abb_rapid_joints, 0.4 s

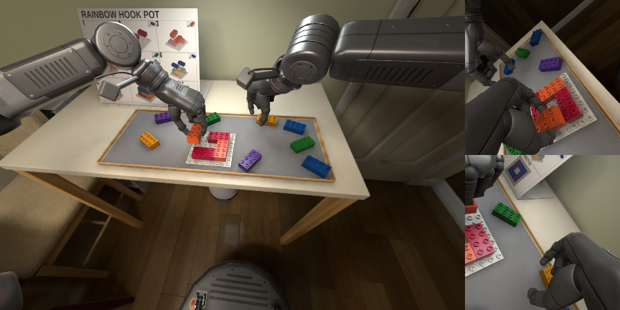R joints 130 26 -106 99 85 -55 48, 570 -14 900, 0 0 -100, 87 49 0, 25, tips 15 19 124, 15 75 126, 6 44 74, -10 41 66, -21 39 60. L joints 116 51 -91 98 124 -70 -45, 501 155 892, 0 0 -100, -1 100 0, 14, tips 15 -26 124, 16 -67 125, 7 -44 66, -10 -40 59, -21 -40 54. Torso joints 136. Base. Head 6 39. Camera 198 9 1199, 60 8 -80, 11 -99 -3
T_ROB_R: MoveAbsJ [130.0,26.0,-106.4,98.7,85.4,-55.3,48.3], vmax, fine, tool0;
T_ROB_R: g_MoveTo 25.1;
T_ROB_R: Set_thumb [15.3,19.2,124.5];
T_ROB_R: Set_index [14.9,74.9,125.7];
T_ROB_R: Set_middle [5.8,43.5,73.9];
T_ROB_R: Set_ring [-10.2,40.8,66.3];
T_ROB_R: Set_little [-21.2,39.3,59.7];
T_ROB_L: MoveAbsJ [116.1,51.0,-91.0,97.6,124.4,-70.5,-45.4], vmax, fine, tool0;
T_ROB_L: g_MoveTo 14.5;
T_ROB_L: Set_thumb [15.1,-26.0,124.2];
T_ROB_L: Set_index [15.8,-67.1,125.2];
T_ROB_L: Set_middle [6.7,-43.8,66.3];
T_ROB_L: Set_ring [-9.7,-40.1,59.1];
T_ROB_L: Set_little [-21.1,-40.4,53.9];
Set_torso [135.9];
Set_base [0.0,0.0,0.0];
Set_head [6.2,38.9];

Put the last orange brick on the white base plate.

T_ROB_R: MoveAbsJ [132.5,19.5,-112.1,92.6,79.7,-66.2,77.7], vmax, fine, tool0;
T_ROB_R: Set_thumb [15.3,19.3,124.5];
T_ROB_R: Set_index [14.6,74.6,125.7];
T_ROB_R: Set_middle [5.8,43.6,74.1];
T_ROB_R: Set_little [-20.8,39.3,59.1];
T_ROB_L: MoveAbsJ [115.3,49.0,-91.2,96.5,124.2,-69.9,-46.3], vmax, fine, tool0;
T_ROB_L: g_MoveTo 0.0;
T_ROB_L: Set_thumb [16.3,-41.1,120.1];
T_ROB_L: Set_index [17.7,-51.7,120.4];
T_ROB_L: Set_middle [6.7,-44.3,63.0];
T_ROB_L: Set_ring [-9.7,-41.4,56.4];
T_ROB_L: Set_little [-21.1,-41.0,51.9];
Set_torso [134.9];
Set_base [0.2,0.0,0.0];
